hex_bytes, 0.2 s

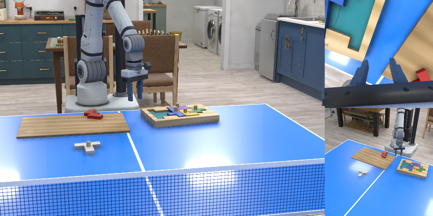R -112 470 1941, 1 100 1, -70 2 -72, 42. Camera 581, 0 26 97, 100 0 0

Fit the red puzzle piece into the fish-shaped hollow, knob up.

64C9747F97F57FB67E9D4
